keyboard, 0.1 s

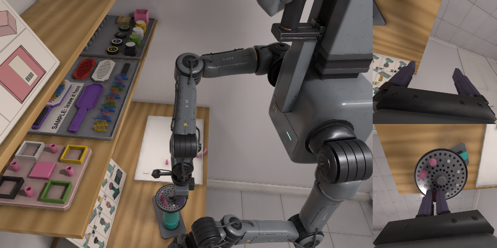R 16 964 645, 0 100 0, -3 0 100, 12. L -11 971 398, -47 88 -12, 13 -6 -99, 94. Base. Camera 1175, 3 67 74, 100 -4 0

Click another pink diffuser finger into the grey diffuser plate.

R> f2 x12
